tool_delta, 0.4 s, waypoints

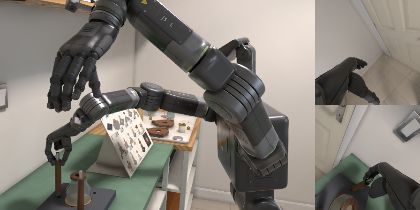R -296 442 988, -4 100 1, -99 -4 13, 11, tips 15 34 124, 24 61 125, 6 59 125, -10 43 56, -22 42 51. L -138 131 579, 0 100 0, 44 0 90, 96, tips 15 12 123, 21 -106 124, 4 -106 125, -13 -107 122, -28 -104 102. Base. Camera 597, 1 23 97, 100 -6 0

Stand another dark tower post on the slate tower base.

R500498508500500500489t503520493i497487495m500493497r500500500l501499501 L500500500 B500500500
